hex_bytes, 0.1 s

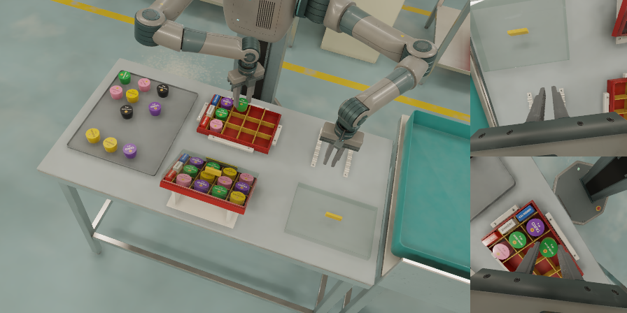R 129 1211 1121, 0 100 1, 88 0 48, 46. L 429 1175 830, 0 100 0, -95 0 31, 17. Base. Camera 1277, 7 81 58, 100 -8 0

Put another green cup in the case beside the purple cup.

7FD7FE84A800800800A7C800800800800800800DE3800800800
